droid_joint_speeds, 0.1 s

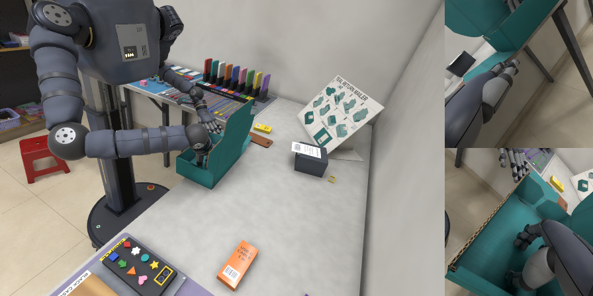R joints 45 27 -63 89 77 -65 -50, 468 -24 867, 1 0 -100, -9 100 0, 44, tips 15 16 124, 24 75 125, 6 75 125, -10 41 61, -21 40 55. L joints -44 21 6 125 50 -34 -39, 294 231 811, 22 -12 -97, -86 45 -25, 29, tips 56 -103 74, 27 -143 97, 5 -151 104, -17 -145 98, -40 -123 85. Torso joints 777. Base. Camera 818 -591 1414, -38 74 -56, 85 52 12

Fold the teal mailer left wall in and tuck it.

[-0.01, 0.00, 0.00, -0.01, 0.01, 0.01, -0.02, 0.70, 0.001, -0.009, 0.002, 0.000, 0.000, 0.000, 0.000, 0.000, 0.000, 0.000, 0.000, 0.000, 0.000, 0.000, 0.000, 0.10, 0.82, -0.11, -0.17, 1.24, 0.32, -0.72, 0.69, 0.000, 0.000, 0.000, 0.000, 0.000, 0.000, 0.000, 0.000, 0.000, 0.000, 0.000, 0.000, 0.000, 0.000, 0.000, 0.005, 0.000, 0.000, 0.00]
